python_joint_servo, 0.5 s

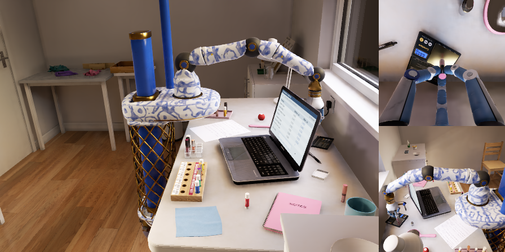R joints 1 72 -13 48 14 61 -72, 686 -73 83, 0 -1 -100, 50 87 -1, 9, tips 0 -12 145, 11 7 146, -11 6 146. Torso joints 574. Base. Camera 307 -1600 695, -14 92 -37, 99 13 -5
arm.servo_j([0.023, 1.263, -0.226, 0.842, 0.241, 1.056, -1.259])
arm.gripper.move(0.009)
arm.move_thumb(0.000, -0.012, 0.145)
arm.move_index(0.011, 0.007, 0.146)
arm.move_middle(-0.011, 0.006, 0.146)
torso.move(0.574)
base.move(0.000, 0.000, 0.000)

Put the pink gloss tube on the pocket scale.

arm.servo_j([0.024, 1.264, -0.226, 0.841, 0.241, 1.054, -1.260])
arm.gripper.move(0.018)
arm.move_thumb(0.000, -0.018, 0.146)
arm.move_index(0.017, 0.009, 0.147)
arm.move_middle(-0.016, 0.009, 0.147)
